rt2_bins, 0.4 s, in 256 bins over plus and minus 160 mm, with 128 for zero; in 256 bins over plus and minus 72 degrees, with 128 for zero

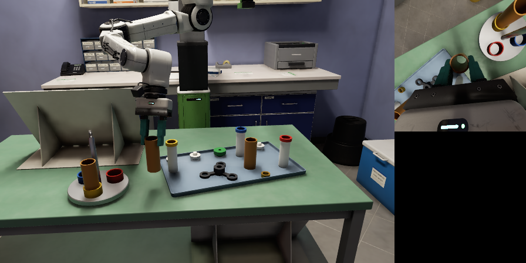R 885 -168 148, 35 -10 -93, -27 -96 0, 38. Base. Camera 1651 -84 470, -93 5 -36, 7 100 -2

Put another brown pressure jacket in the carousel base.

0 116 62 138 128 128 125 173 128 128 128
